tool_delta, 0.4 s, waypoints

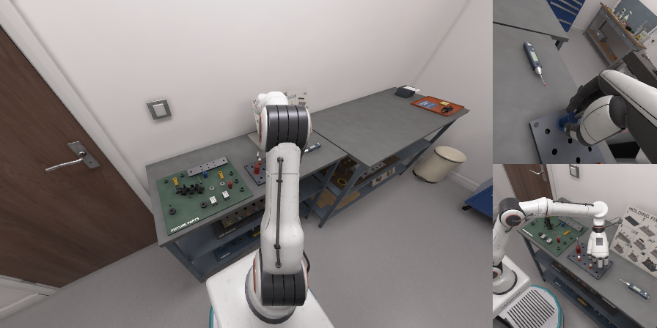R 211 586 675, 0 100 0, 93 0 -38, 19, tips 21 46 177, 34 86 178, 8 86 178, -14 61 79, -31 60 72. Base. Head -28 45. Camera 658, 0 70 71, 100 0 0

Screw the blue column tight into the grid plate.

R501502500499499588486t503515496i499495499m500495498r500500500l501499500 B500500501 E500500
